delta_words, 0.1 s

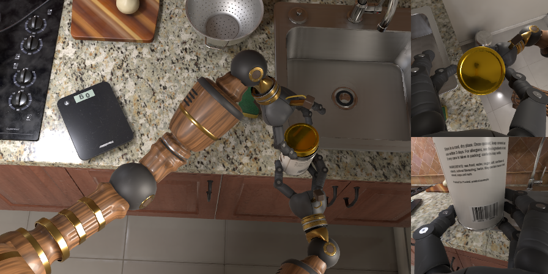R 260 1206 446, -22 0 98, 98 0 22, 70, tips 0 -44 145, 23 43 147, 0 44 147, -23 19 143. L 247 1072 464, 58 75 -32, -46 -2 -89, 77, tips 0 51 145, 23 -78 145, 0 -44 147, -23 -78 145. Camera 1379, 2 92 39, 100 -2 0

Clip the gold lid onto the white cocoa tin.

R left 1 up 1 away 1 tipaway 0 close 15t500532493i500473495m500473496r500500500 L right 5 down 1 near 3 tipaway 2 tipleft 2 close 15t500473497i500500500m500539490r500500500
